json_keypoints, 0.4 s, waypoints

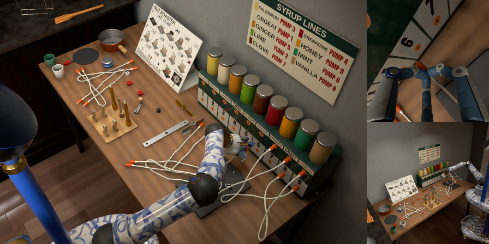R 718 84 71, 57 -13 -81, -82 -15 -56, 1, tips 0 -8 129, 9 2 134, -9 1 134. Base. Camera -20 -502 1324, 38 53 -76, 81 -59 0
{"arm": {"points": [648.8, 99.3, 168.2, 726.5, 85.5, 77.2, 708.9, 82.4, 65.2], "thumb": [0.0, -7.9, 128.9], "index": [8.9, 1.7, 133.8], "middle": [-9.1, 1.5, 134.0]}, "base": [0.0, 0.0, 0.000]}

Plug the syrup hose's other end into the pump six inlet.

{"arm": {"points": [665.0, 85.0, 149.8, 745.1, 61.9, 62.6, 724.2, 57.7, 48.3], "thumb": [0.0, 1.1, 122.9], "index": [-14.1, -8.3, 113.9], "middle": [13.9, -7.5, 114.0]}, "base": [0.1, 0.0, 0.000]}
